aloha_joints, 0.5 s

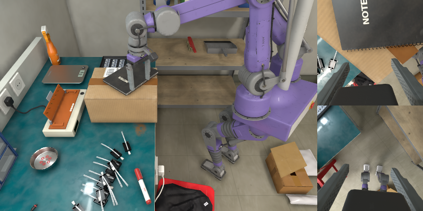R joints -28 38 55 -5 81 28, 508 88 321, 0 0 -100, 0 -100 0, 80. L joints 53 7 99 8 84 -49, 250 542 202, 0 0 -100, 8 -100 0, 80. Torso joints 238. Camera -301 997 764, 50 -51 -70, -71 -70 1
[0.930, 0.125, 1.727, 0.136, 1.469, -0.856, 1.00, -0.482, 0.662, 0.961, -0.079, 1.420, 0.487, 1.00, 0.238]

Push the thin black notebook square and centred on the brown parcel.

[0.903, 0.177, 1.825, 0.133, 1.465, -0.828, 1.00, -0.482, 0.663, 0.960, -0.079, 1.420, 0.487, 1.00, 0.238]
